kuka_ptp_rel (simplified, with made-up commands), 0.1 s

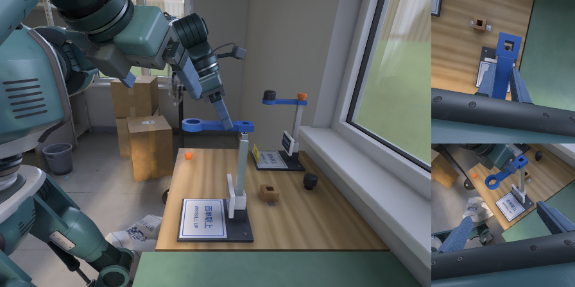R joints 69 55 -29 127 -76 84 7, 379 -132 409, 30 68 -67, 90 -43 -3, 110. L joints 108 23 -95 101 -98 83 79, 502 42 294, 42 0 -91, -1 -100 0, 25. Torso joints 381. Base. Camera 446 -510 478, 5 92 -40, 100 -4 4

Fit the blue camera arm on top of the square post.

L: PTP_REL {A1 -0.47, A2 -0.13, A3 -0.31, A4 0.09, A5 -0.54, A6 -0.35, A7 0.33}
L: GRIP(0.5)
